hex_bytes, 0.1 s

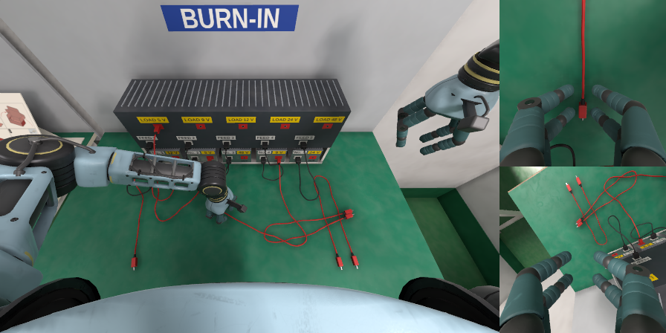R 347 302 267, 0 100 0, -91 0 42, 29, tips 19 -23 131, 19 22 131, -19 22 131, -19 -23 131. L -91 625 230, 0 100 0, -47 0 -88, 23, tips 19 20 131, 19 -20 131, -19 -19 131, -19 19 131. Base. Head 0 57. Camera 651, 0 84 55, 100 0 0

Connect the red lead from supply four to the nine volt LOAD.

800800800800800800BDB8008008008008008008008008008008008008037FD82C800800800CB7800800800800800800800800800800800800800800800800800
